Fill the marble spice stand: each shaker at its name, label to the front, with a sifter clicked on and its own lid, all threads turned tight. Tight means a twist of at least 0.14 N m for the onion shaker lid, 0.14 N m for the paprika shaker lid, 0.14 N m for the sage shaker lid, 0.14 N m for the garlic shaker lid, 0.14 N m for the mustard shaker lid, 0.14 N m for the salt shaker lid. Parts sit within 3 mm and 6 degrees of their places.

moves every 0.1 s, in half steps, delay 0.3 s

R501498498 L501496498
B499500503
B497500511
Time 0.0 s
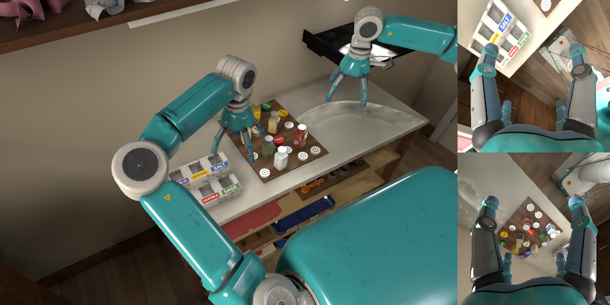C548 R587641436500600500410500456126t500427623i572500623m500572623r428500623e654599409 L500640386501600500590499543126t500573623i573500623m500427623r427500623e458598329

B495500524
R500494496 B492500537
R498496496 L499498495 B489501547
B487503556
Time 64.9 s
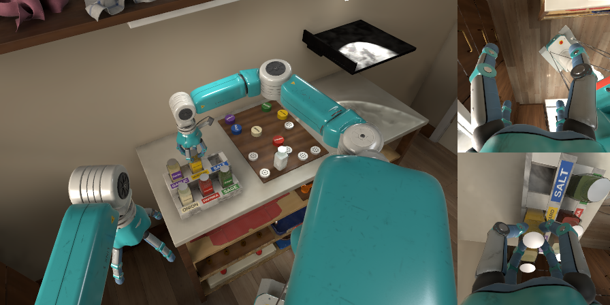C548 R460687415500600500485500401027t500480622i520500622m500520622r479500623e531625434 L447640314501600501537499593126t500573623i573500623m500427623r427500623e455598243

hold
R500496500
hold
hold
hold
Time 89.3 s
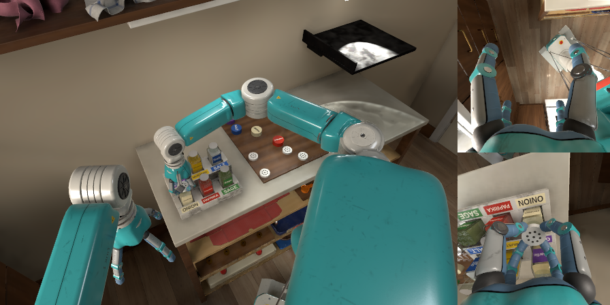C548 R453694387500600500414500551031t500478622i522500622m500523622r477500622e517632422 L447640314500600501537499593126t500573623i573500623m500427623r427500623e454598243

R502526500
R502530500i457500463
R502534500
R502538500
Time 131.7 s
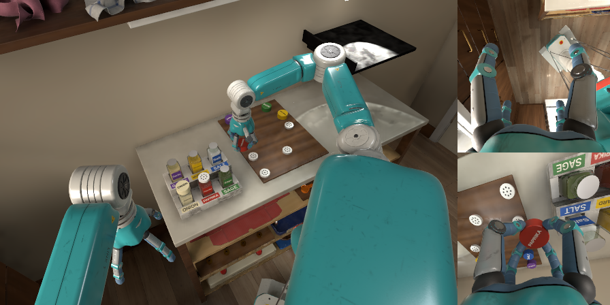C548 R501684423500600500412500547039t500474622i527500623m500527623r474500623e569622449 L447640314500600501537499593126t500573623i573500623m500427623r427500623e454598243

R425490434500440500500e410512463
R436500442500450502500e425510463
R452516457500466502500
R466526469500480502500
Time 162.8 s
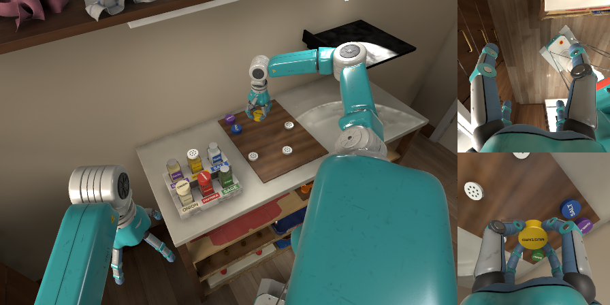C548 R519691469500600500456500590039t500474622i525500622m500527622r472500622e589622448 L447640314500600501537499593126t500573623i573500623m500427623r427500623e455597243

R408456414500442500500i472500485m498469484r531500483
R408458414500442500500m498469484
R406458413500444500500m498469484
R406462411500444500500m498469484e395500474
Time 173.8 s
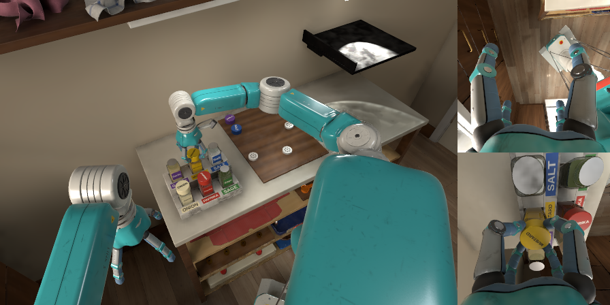C548 R460685415500600499458500409039t500475622i529500623m500527622r475500622e530639434 L447640314501600501537499593126t500573623i573500623m500427623r427500623e455597243

R502496498500498500500
hold
R502498500
hold
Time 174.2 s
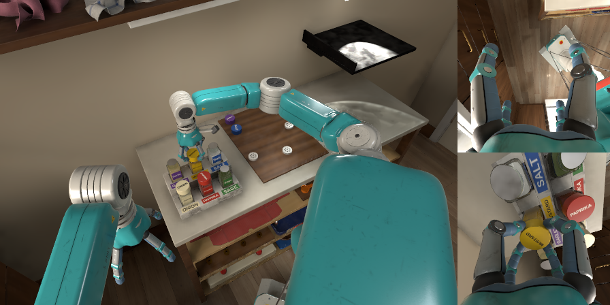C548 R461685415500600500432500426039t500474622i529500623m500527622r475500622e530640434 L447640314501600501537499593126t500573623i573500623m500427623r427500623e455597243

hold
Rt500518492i470501486m500472486r526501487
Rt500508497i486500495m500486495r513500495
Rt500499500i500500501m500500501r500500501
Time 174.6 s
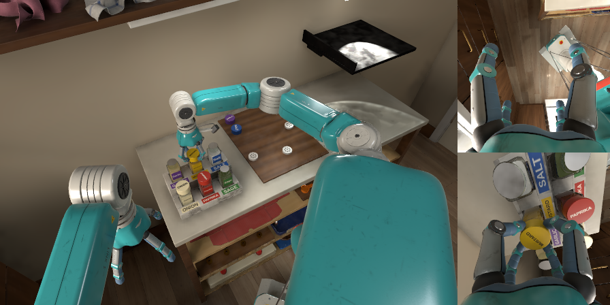C548 R460685415500600500439500421042t500473622i530500623m500528623r474500623e531640435 L447640314501600501537499593126t500573623i573500623m500427623r427500623e455597243

Rt500498500i502500500m500502500r498500500
Rt500498500i503500500m500503500r498500500
Rt500498499r498500499
Rt500499500
Ri499500500
Rt500499500i501500500m500501500r499500500
R502486500r499500500
R502470500t500500499i499500500m500499500
R508452501500492500500t500499500i499500500m500500501r498500500
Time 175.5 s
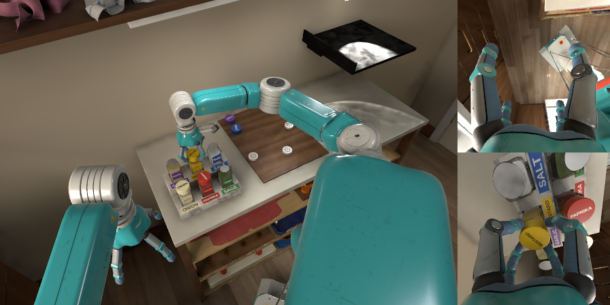C548 R460686415500600500439500421047t500471622i532500623m500531623r471500622e531640435 L447640314501600501537499593126t500573623i573500623m500427623r427500623e455597243

R519442507500482500500t500499501m500501500r498500501
R542450516500466500500t500498501i501500500
R565468528500450498500i501500500m500501500r498500501
R586490537500434498500r499500500
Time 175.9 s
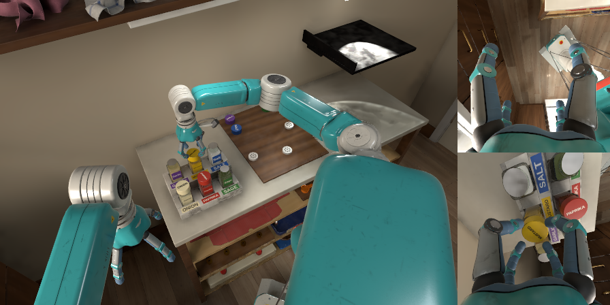C548 R461679415500600500442500419048t500470622i532500623m500531623r470500622e531637435 L447640314501600501537499593126t500573623i573500623m500427623r427500623e455597243

R601508543500422500500
R606520546500418500500
R606528546498416498500
R597536541498420498500
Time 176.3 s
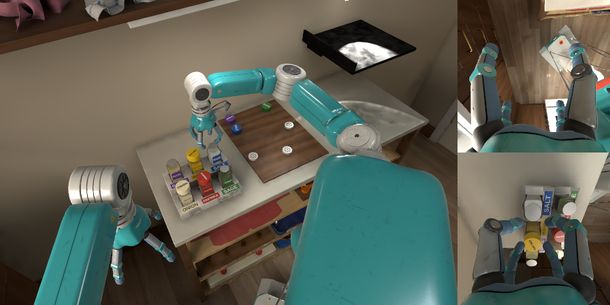C548 R476674422500600500479500402050t500468623i532500623m500532623r468500623e542633442 L447640314501600501537499593126t500573623i573500623m500427623r427500623e455597243

R586544537500426498500
R574550531500430500500
R565558528498432500500
R553564524500434498500
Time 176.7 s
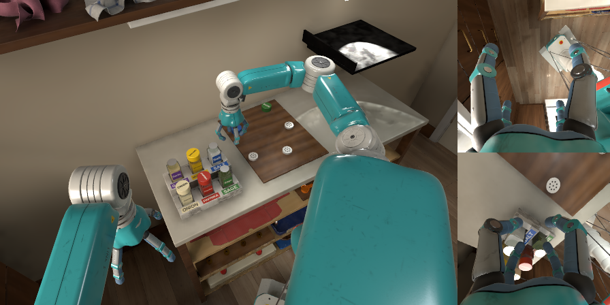C548 R497681432500600500538500407050t500468623i532500623m500532623r468500623e566632449 L447640314501600501537499593126t500573623i573500623m500427623r427500623e455597243

R542570518500438498500
R530570513500450500500
R519564507500462500500
R510546503500478500500
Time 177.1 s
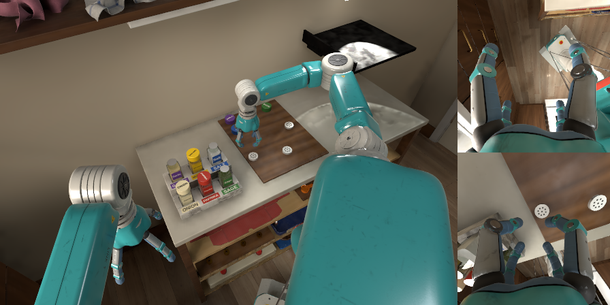C548 R510695438500600500577500436050t500468623i532500623m500532623r468500623e581631450 L447640314501600501537499593126t500573623i573500623m500427623r427500623e455597243

R504528501
R502514500
R502506500500500500500
hold
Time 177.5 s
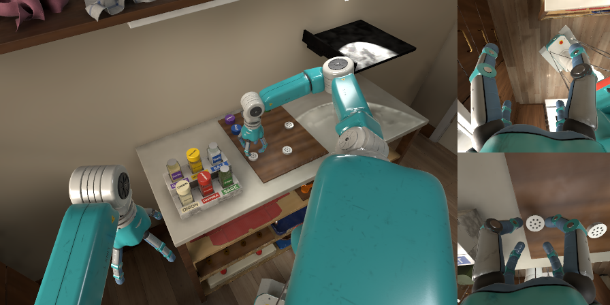C548 R514707439500600500590500456050t500468623i532500623m500532623r468500623e583635450 L447640314501600501537499593126t500573623i573500623m500427623r427500623e455598243

hold
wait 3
R502512498
R507526497
R506534499
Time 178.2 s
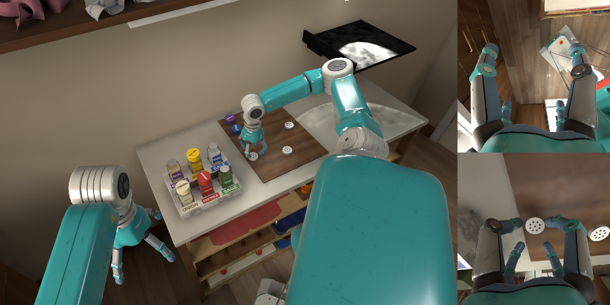C548 R514709439500600500590500456050t500468623i532500623m500532623r468500623e583636450 L447640314501600501537499593126t500573623i573500623m500427623r427500623e455597243

R504532499
R502524498
R502514498
R500504500
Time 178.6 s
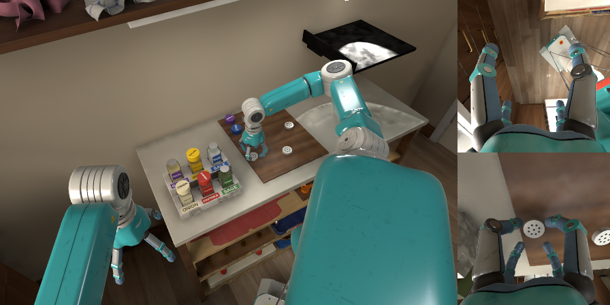C548 R514714439500600500590500456050t500468623i532500623m500532623r468500623e583638450 L447640314501600501537499593126t500573623i573500623m500427623r427500623e455597243

hold
hold
Rt500503500i496500500m500496500r503500500
Rt500504500i495500500m500495500r504500500
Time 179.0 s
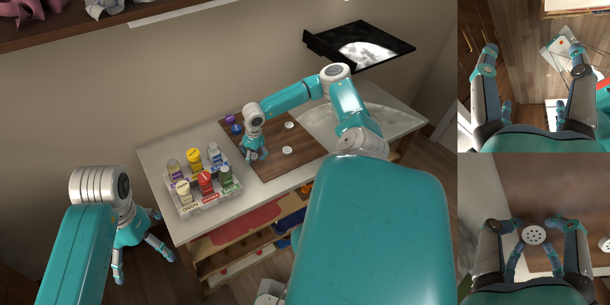C548 R514718439500600500590500456050t500468623i532500623m500532623r468500623e583640450 L447640314500600501537499593126t500573623i573500623m500427623r427500623e455597243

hold
Rt500504500i495500500m500495500r504500500
Rt500504500i495500500m500495500r504500500
Ri495500500m500495500r504500500
Rt500504500i495500500m500495500r504500500
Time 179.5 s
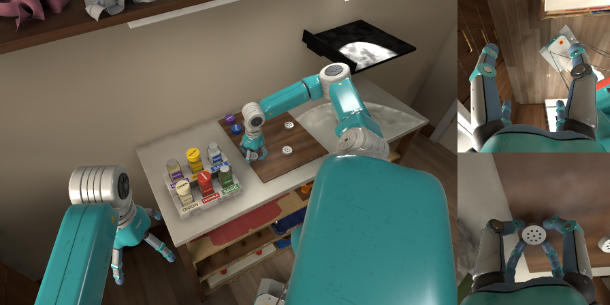C548 R514718439500600500590500456043t500472623i528500623m500529623r472500623e583640450 L447640314501600501537499593126t500573623i573500623m500427623r427500623e455597243

Rt500504500i495500500m500495500r504500500
Rt500499500i498500499m500498499r501500500
Rt500504498i492500496m500491496r508500497
Rt500509496i485500493m500484493r515500494
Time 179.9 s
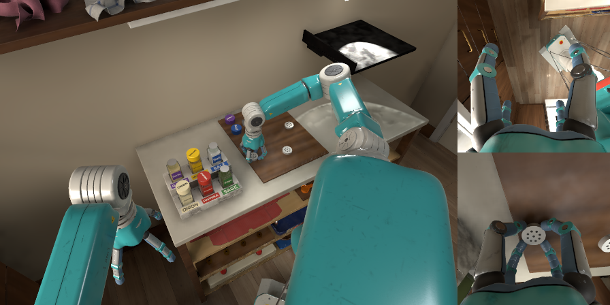C548 R514718439500600500590500456036t500476623i524500623m500526623r474500623e583640450 L447640314501600501537499593126t500573623i573500623m500427623r427500623e455597243

Rt500513495i482500492m500482492r518500492
Rt500512495m500484493
hold
hold
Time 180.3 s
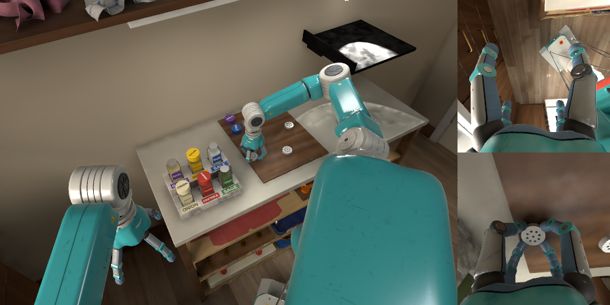C548 R514718439500600500590500456033t500477622i522500622m500523622r476500622e583640450 L447640314501600501537499593126t500573623i573500623m500427623r427500623e455597243

hold
R502482500
R500462498500496500500
R494432497500476500500
R487410492500454500500
